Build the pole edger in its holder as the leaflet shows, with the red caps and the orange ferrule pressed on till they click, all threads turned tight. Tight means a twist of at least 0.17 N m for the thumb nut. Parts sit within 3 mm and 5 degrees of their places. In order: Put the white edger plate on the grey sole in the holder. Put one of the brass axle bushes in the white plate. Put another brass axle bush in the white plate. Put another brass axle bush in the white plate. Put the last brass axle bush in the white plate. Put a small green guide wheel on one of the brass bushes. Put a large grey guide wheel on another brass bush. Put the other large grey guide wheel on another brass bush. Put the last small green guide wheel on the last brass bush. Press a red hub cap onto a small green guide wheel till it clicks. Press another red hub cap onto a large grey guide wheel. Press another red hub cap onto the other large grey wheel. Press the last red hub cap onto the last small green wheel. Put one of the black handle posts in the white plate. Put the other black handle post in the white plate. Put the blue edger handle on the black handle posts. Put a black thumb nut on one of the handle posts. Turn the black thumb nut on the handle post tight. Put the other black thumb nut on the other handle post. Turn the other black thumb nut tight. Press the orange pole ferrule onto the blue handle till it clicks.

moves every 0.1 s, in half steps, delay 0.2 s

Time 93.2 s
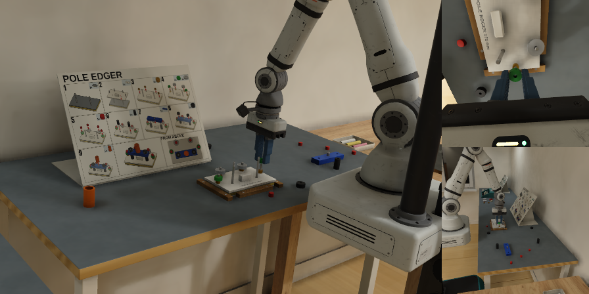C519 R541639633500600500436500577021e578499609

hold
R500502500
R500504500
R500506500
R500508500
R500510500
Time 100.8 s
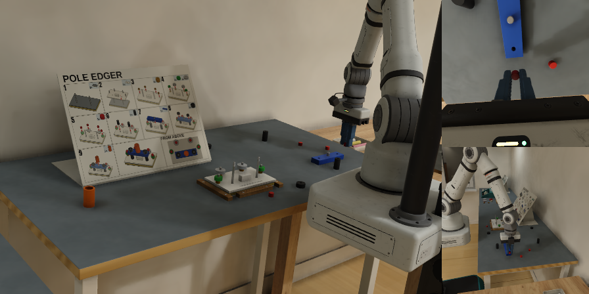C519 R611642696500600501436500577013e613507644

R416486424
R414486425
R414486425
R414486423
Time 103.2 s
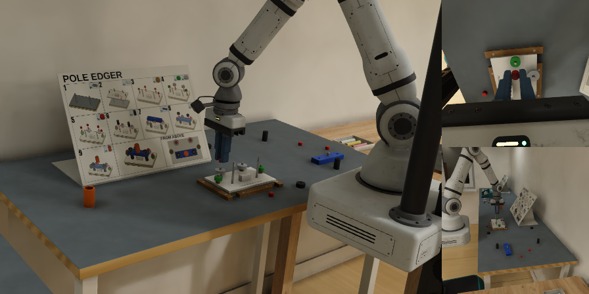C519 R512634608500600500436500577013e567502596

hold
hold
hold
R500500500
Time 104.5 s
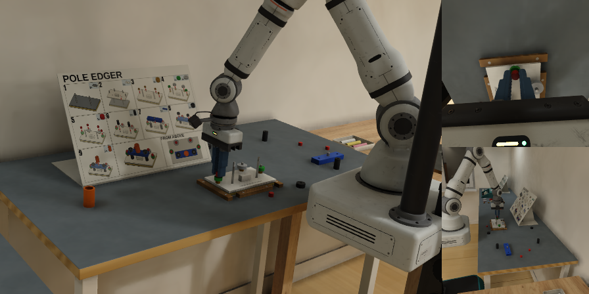C519 R511642608500600500436500577013e560506597

R500514500
R500514500
R500512500
R500506500
R500502500
R500500500
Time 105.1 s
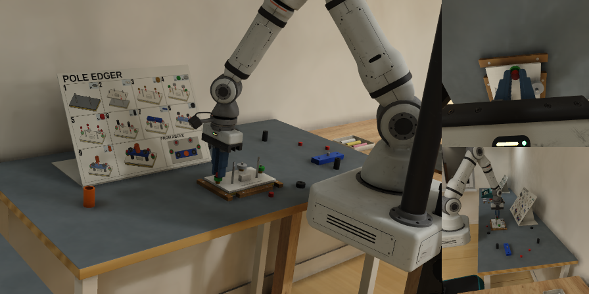C519 R511642608499600500436499577013e560506597

hold
hold
R500500500500500500510
R500500500500500500509
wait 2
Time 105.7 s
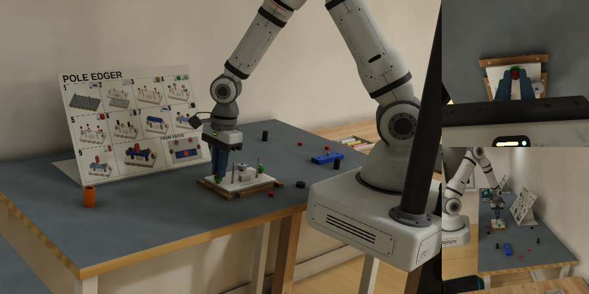C519 R511642608500600500436500577014e560506597

R500496500
R500482500
R502462499
R504436499
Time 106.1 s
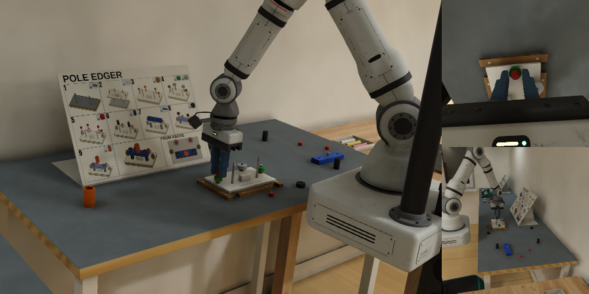C519 R511642608500600500436500577022e560506597

R514424499502500499506
R537440498505500496500
R563472495505500493500
R590506494507500489500
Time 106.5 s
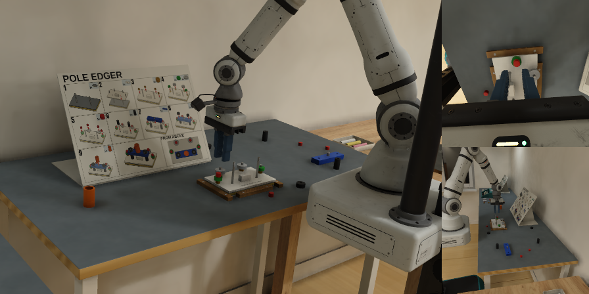C519 R513629608500600501436499577022e569500595

R606526494508500488500
R610538493510500487500
R600544494510500490500
R577554494507500492500
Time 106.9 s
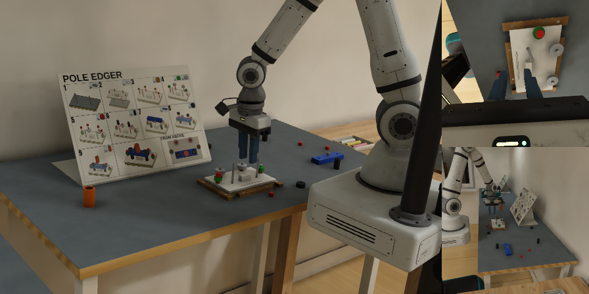C519 R533631606507600506436499577028e578496593

R553558496505500493500
R526550497
R509534498
hold
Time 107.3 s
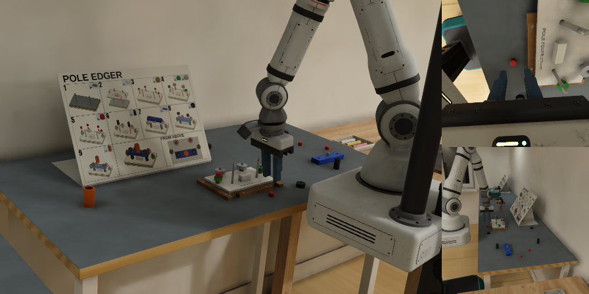C519 R547642605512599511436499577028e575497593

hold
R500500500
hold
R500504500
R500516500
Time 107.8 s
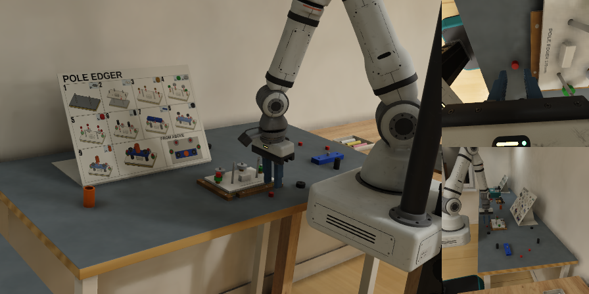C519 R548645605512599511436499577028e570500593

R501526502
R500530500
R502524499
R500516500
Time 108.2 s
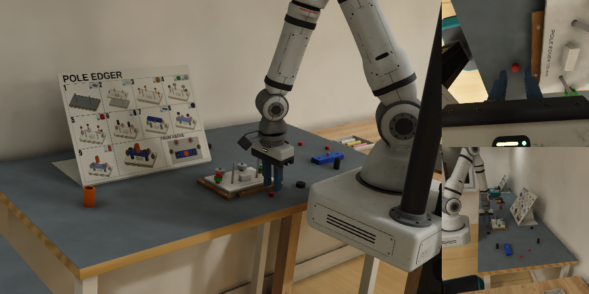C519 R548648605512599511436499577028e567501594

R500510500
hold
hold
R500498500500500500472
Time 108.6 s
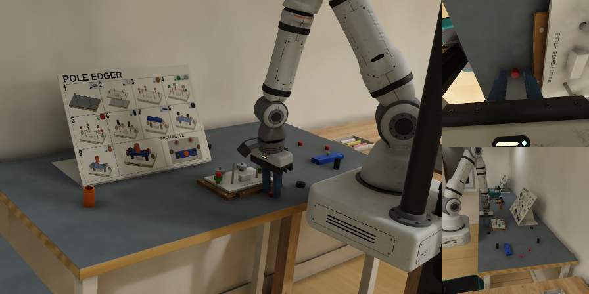C519 R548652605512599511436499577028e562504595

hold
hold
hold
hold
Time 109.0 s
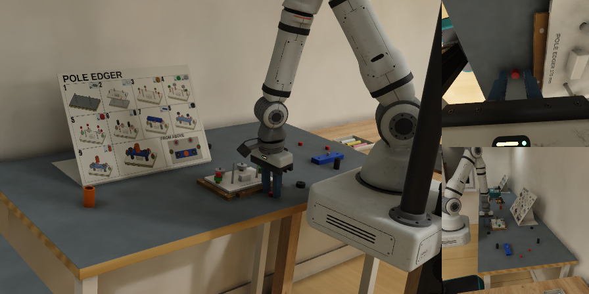C519 R548652605512599511436499577024e562504595

hold
hold
hold
R498488501
R494472502
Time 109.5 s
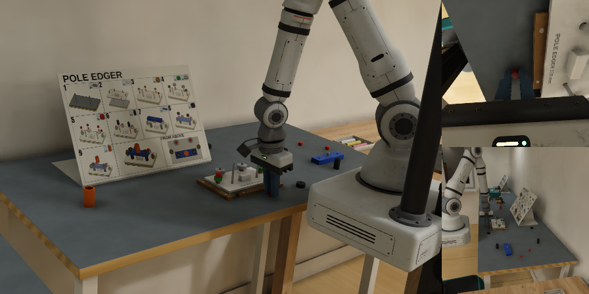C519 R548652605512599511436499577013e562504595

R478452510
R459442520
R434440530
R418446538
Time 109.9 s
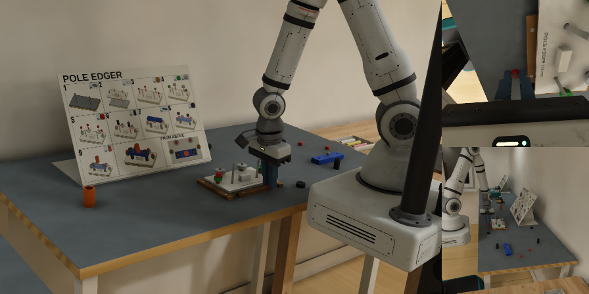C519 R544645607512599511436499577013e568501594

R407448541
R406452543
R415462541
R425482535
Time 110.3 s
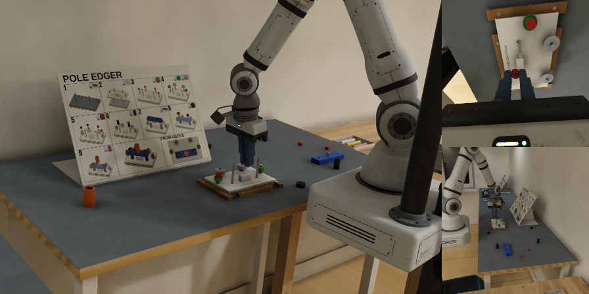C519 R527633614513599511436500577013e571499595

R448514524
R470542514
R488546507
R496534501
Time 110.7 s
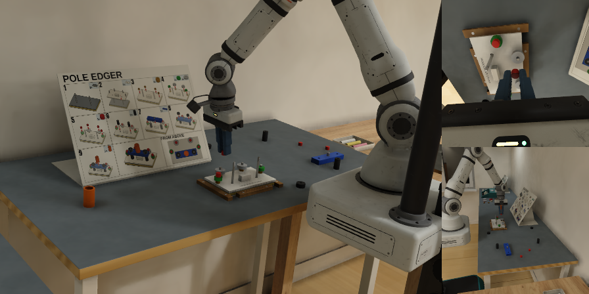C519 R514632621513599511436500577013e565503598

R500518500
hold
hold
hold
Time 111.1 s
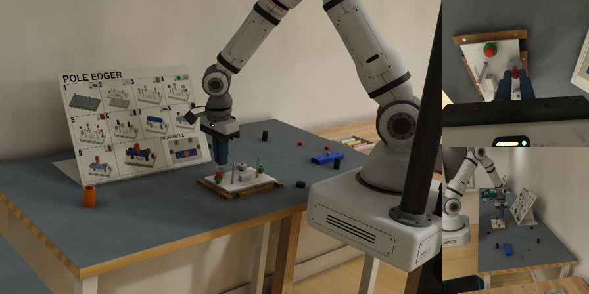C519 R513638621512599511436499577013e559507600

hold
R500504500
R500506500
R500510500
R500510500
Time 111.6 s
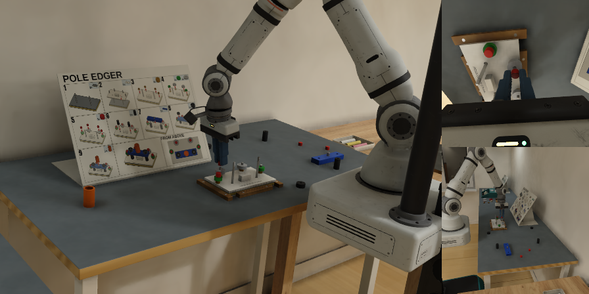C519 R513639621512599511436499577013e559507600

R502510499
R500510500
R500512500
R500512500
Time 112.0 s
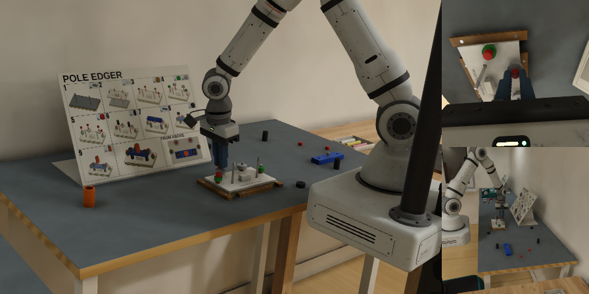C519 R513641621512599511436499577013e558508601

R500512500
R500514500
hold
R500512500
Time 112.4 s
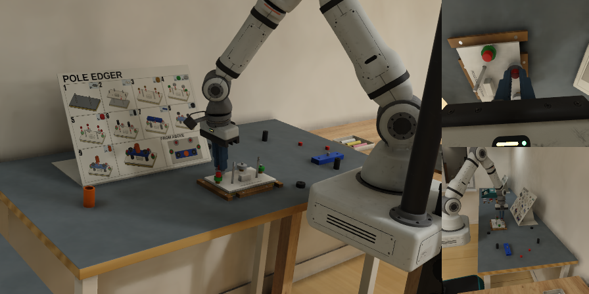C519 R513642621512599511436499577013e557509601

R500506500
R500502500
R500500500
hold
hold
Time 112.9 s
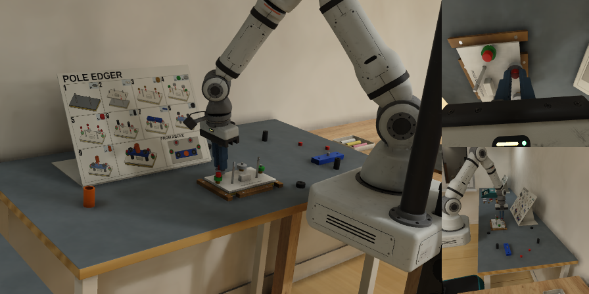C519 R513642621512599511436499577013e557509601

R500500500500500500510
R500500500500500500509
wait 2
R500496500
R501486502
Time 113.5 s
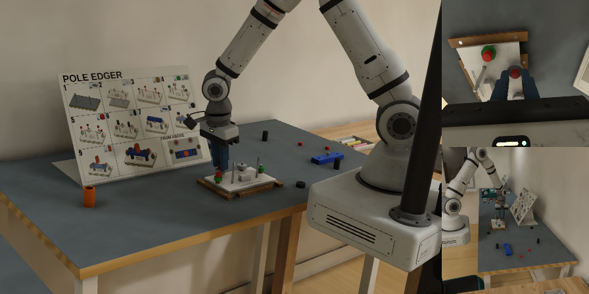C519 R513642621512599511436499577022e557509601

R505474506500500500506
R516466523498500501500
R528468541
R546482563497500503500
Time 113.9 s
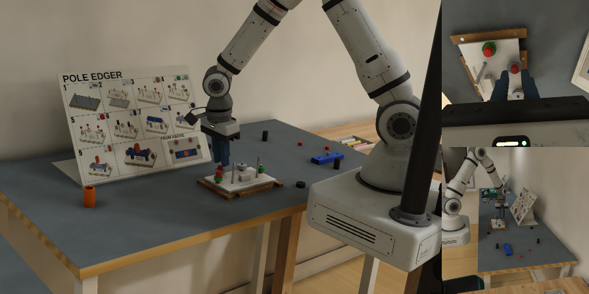C519 R513638622512599511436499577024e559507601

R556496578
R560504588497500503500
R562506589498500504500
R563506591498500504500
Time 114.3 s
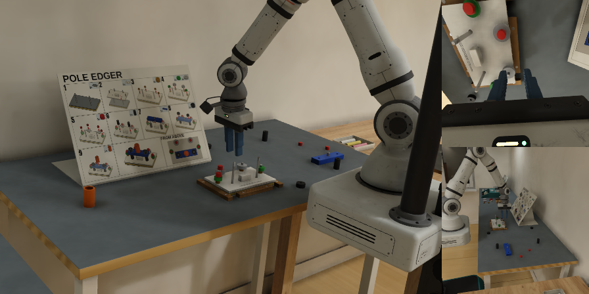C519 R523635636511599509436500577028e567504606

R564508589
R563508591498500501500
R562508589497500503500
R563506591498500504500
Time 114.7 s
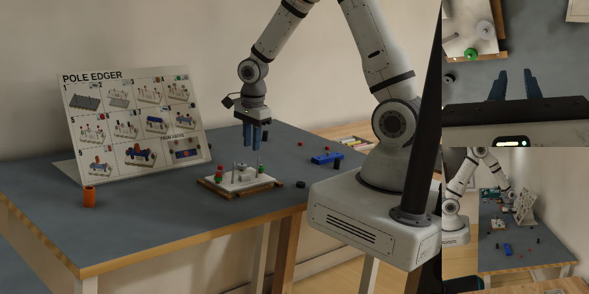C519 R536637655508599507436500577028e573503616

R563508591498500504500
R563508591
R563508591498500501500
R562506589498500504500
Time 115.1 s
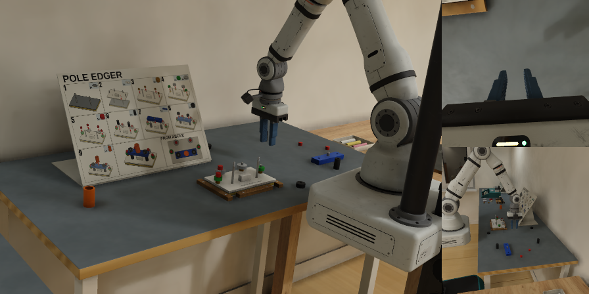C519 R549638673505600505436500577028e580505627

R562508589498500504500
R563508591498500504500
R563508591
R563506591498500501500
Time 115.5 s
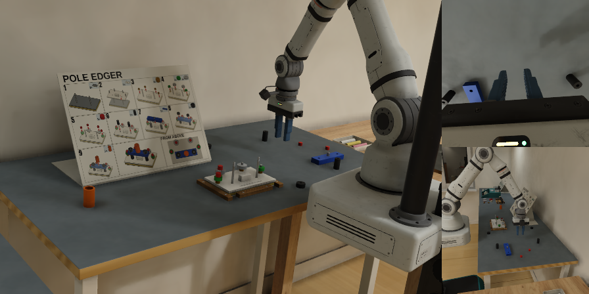C519 R562640692503600503436500577028e586509638

R561508585497500503500
R553514575
R542518561500500503500
R526516538
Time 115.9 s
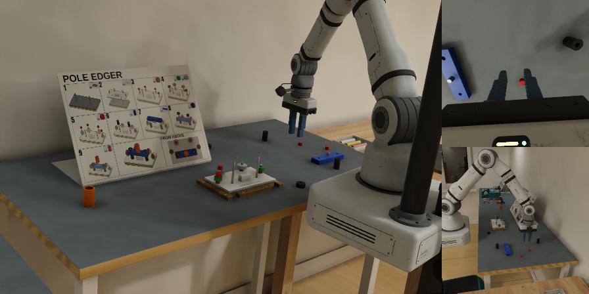C519 R575642710501600500436500577028e593515649

R514512520
R505508506
hold
hold
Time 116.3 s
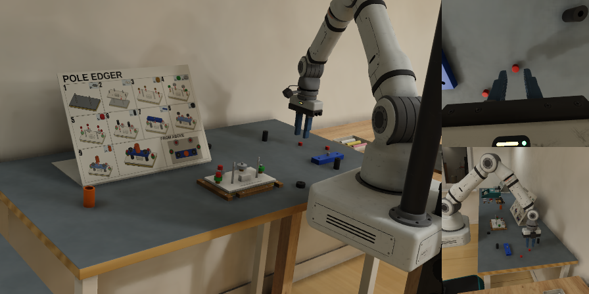C519 R580645718500600500436500577028e597520655

R499512498
R499526498
R500530500
R500526500
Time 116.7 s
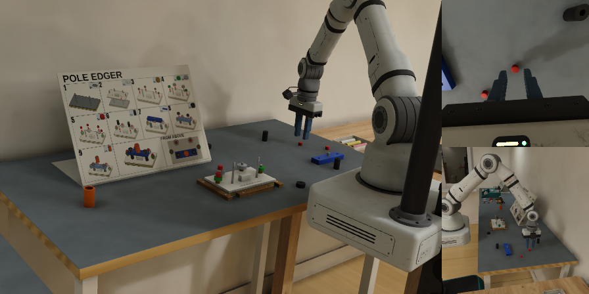C519 R580646718500600501436499577028e597520656

R500516500
R500512500
hold
hold
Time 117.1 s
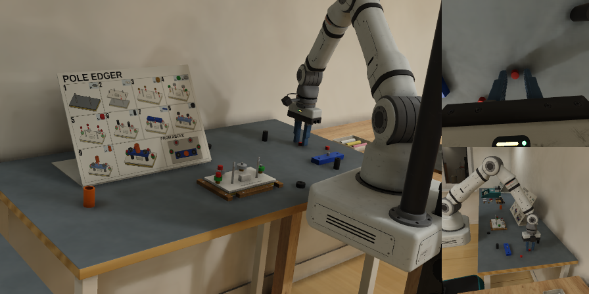C519 R580651718500600501436499577028e596523659

R500498500500500500472
hold
hold
hold
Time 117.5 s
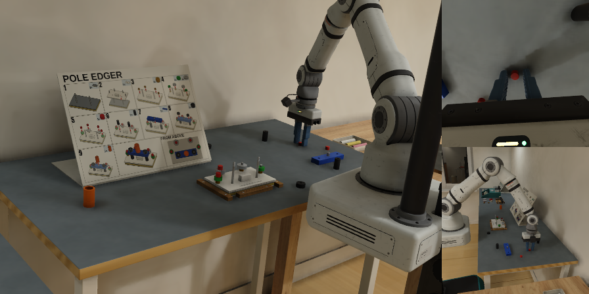C519 R580652718500600501436500577021e596524659

hold
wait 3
R500488497
R497474493
R487462477
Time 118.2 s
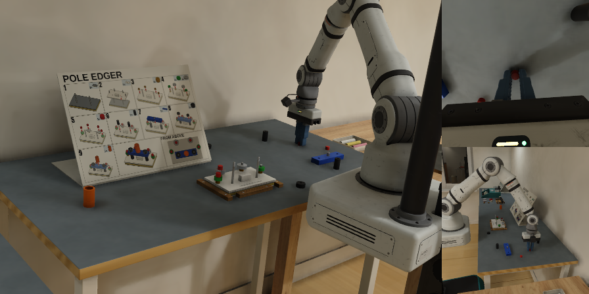C519 R580652718500600501436500577012e596524659

R473460457
R459468433
R448480416
R442488406
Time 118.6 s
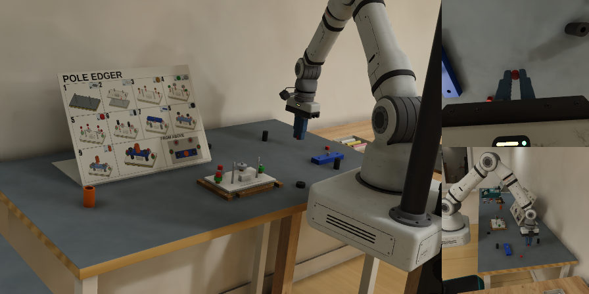C519 R576644712500600501436499577012e595518654

R441490404
R442488403
R442488403
R441490404
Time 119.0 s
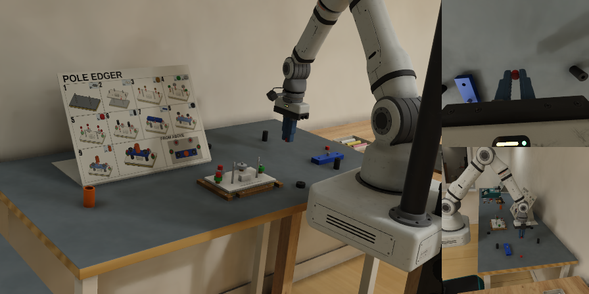C519 R564642692500600501436499577012e589511643

R441490404
R441490404
R441490404
R441490404
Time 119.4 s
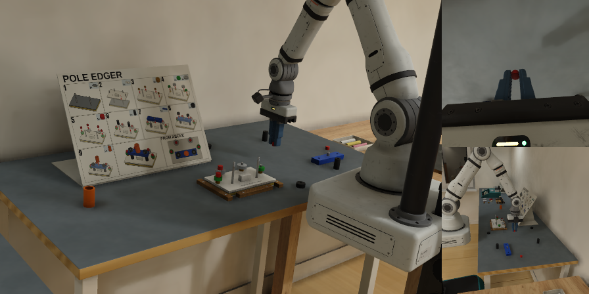C519 R552640672500600501436499577012e583505631

R441488404
R441488404
R442490406
R447496415
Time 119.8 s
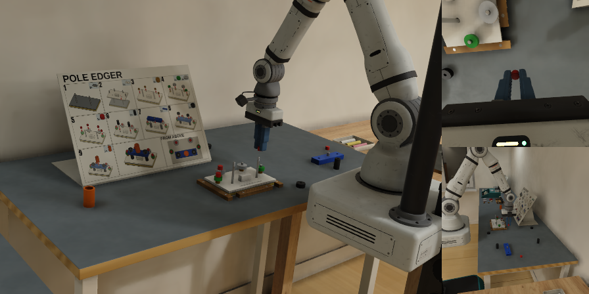C519 R540637652500600501436499577012e578502620

R455504428
R470510453
R483512475
R494508492
